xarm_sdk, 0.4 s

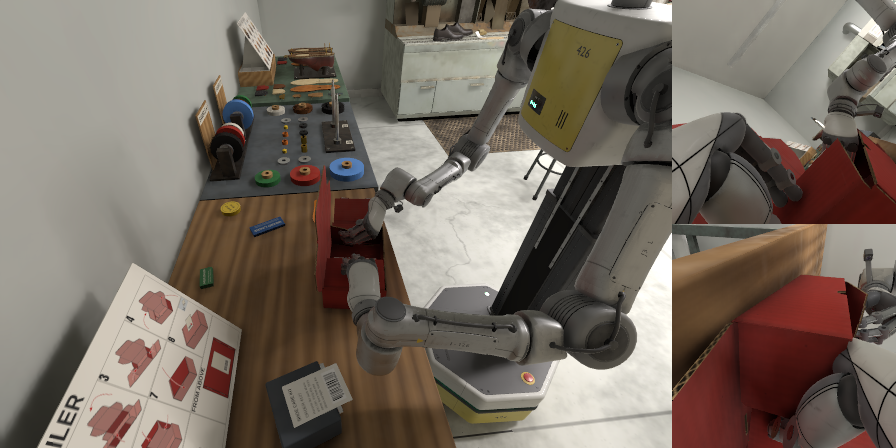R 588 -8 38, 85 -3 -52, 3 100 0, 0, tips 17 43 133, 25 57 136, 6 55 134, -11 53 131. L 581 193 112, 22 -73 -65, 6 67 -74, 42, tips 10 4 134, 24 -52 135, 7 -56 134, -11 -52 131. Base. Camera 637 709 715, -2 -76 -65, -100 5 -2
right.set_servo_cartesian([587.8, -8.4, 38.4, -179.8, 58.5, 178.3])
right.set_gripper_position(0)
right.move_thumb(17.5, 43.4, 132.8)
right.move_index(24.8, 57.0, 135.8)
right.move_middle(5.6, 55.2, 134.4)
right.move_ring(-11.5, 53.3, 130.6)
left.set_servo_cartesian([581.0, 192.8, 112.1, -131.5, 11.2, -173.1])
left.set_gripper_position(342)
left.move_thumb(9.7, 4.0, 133.5)
left.move_index(24.1, -52.1, 134.6)
left.move_middle(6.7, -55.6, 134.5)
left.move_ring(-11.5, -52.0, 131.3)
base.move(0.0, 0.0, 0.0)

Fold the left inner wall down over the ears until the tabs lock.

right.set_servo_cartesian([588.7, -9.8, 31.4, -179.7, 60.0, 178.7])
right.move_thumb(21.5, 77.3, 115.5)
right.move_index(19.9, 34.2, 124.4)
right.move_middle(5.7, 46.8, 129.6)
right.move_ring(-11.2, 47.7, 127.7)
left.set_servo_cartesian([587.3, 180.7, 91.1, -145.6, 16.1, -174.9])
left.set_gripper_position(203)
left.move_thumb(9.5, -4.5, 135.1)
left.move_index(24.1, -51.6, 134.2)
left.move_middle(6.7, -55.4, 134.9)
left.move_ring(-11.5, -51.6, 131.2)
base.move(-0.1, 0.0, 0.0)
